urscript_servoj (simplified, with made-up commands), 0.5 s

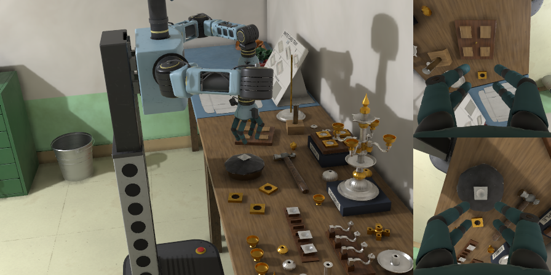R joints 98 41 -112 131 -97 73 -118, 325 -103 157, 0 0 -100, 88 48 0, 40, tips 19 -28 131, 19 29 131, -19 28 131, -19 -28 131. L joints 83 59 -82 123 84 -97 44, 403 219 229, 2 9 -100, -94 33 1, 40, tips 18 28 131, 19 -28 131, -19 -28 131, -19 28 131. Torso joints 722. Base. Camera 8 -1685 967, 9 89 -45, 99 -14 -6
right: servoj([1.7043, 0.7071, -1.9595, 2.2814, -1.6930, 1.2745, -2.0677])
right: rq_move(163)
right: set_thumb([0.019, -0.028, 0.131])
right: set_index([0.019, 0.029, 0.131])
right: set_middle([-0.019, 0.028, 0.131])
right: set_ring([-0.019, -0.028, 0.131])
left: servoj([1.4454, 1.0305, -1.4369, 2.1473, 1.4639, -1.7011, 0.7674])
left: rq_move(163)
left: set_thumb([0.018, 0.028, 0.131])
left: set_index([0.019, -0.028, 0.131])
left: set_middle([-0.019, -0.028, 0.131])
left: set_ring([-0.019, 0.028, 0.131])
set_torso([0.722])
set_base([0.000, 0.000, 0.0000])

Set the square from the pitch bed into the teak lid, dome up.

right: servoj([1.6358, 0.7042, -2.0210, 2.2550, -1.8001, 1.2236, -2.0603])
right: set_index([0.019, 0.028, 0.131])
left: rq_move(164)
left: set_middle([-0.019, -0.029, 0.131])
set_base([0.000, 0.000, -0.0001])
